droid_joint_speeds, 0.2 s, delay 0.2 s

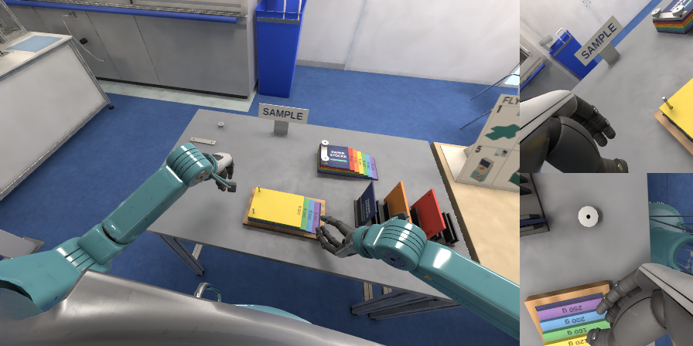R joints 28 47 -65 117 -140 54 31, 385 -105 74, 69 61 -40, -45 -7 -89, 20, tips 15 29 125, 21 64 125, 4 64 125. L joints 16 27 -28 116 10 -81 35, 447 196 110, 0 0 -100, -100 1 0, 29, tips 15 -25 125, 21 -69 125, 4 -69 126. Torso joints 438. Base. Camera 104 16 637, 60 13 -79, 21 -98 0

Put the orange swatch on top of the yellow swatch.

[-0.39, 0.37, 0.33, -0.08, 0.54, -0.73, 0.40, 0.79, 0.000, 0.000, 0.000, 0.000, 0.000, 0.000, 0.000, 0.000, 0.000, 0.00, 0.00, 0.00, 0.00, 0.00, 0.00, 0.00, 0.69, 0.000, 0.000, 0.000, 0.000, 0.000, 0.000, 0.000, 0.000, 0.000, 0.000, 0.000, 0.000, 0.00]
